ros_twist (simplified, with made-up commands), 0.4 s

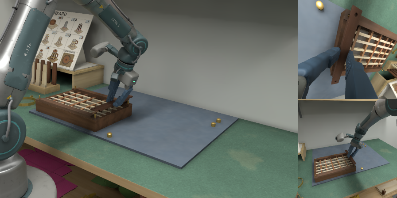R 541 46 102, 0 38 -93, 1 93 38, 21. Base. Camera -371 -696 506, 80 51 -32, 55 -83 6

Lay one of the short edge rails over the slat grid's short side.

twist: {linear: {x: -0.003, y: -0.001, z: -0.011}, angular: {x: 0.00, y: -0.01, z: 0.02}}
gripper: {position: 0.000}
cmd_vel: {linear: {x: 0.000, y: 0.000}, angular: {z: 0.000}}
